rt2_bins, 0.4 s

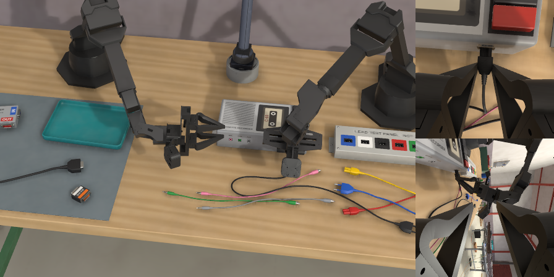R 413 7 136, -21 98 -6, 2 6 100, 33. L 350 185 40, -40 -7 -91, -9 100 -4, 19. Camera 1670 236 1368, -70 -14 -70, -20 98 0

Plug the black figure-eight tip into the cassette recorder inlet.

0 128 128 128 128 128 128 129 126 128 128 128 128 128 198
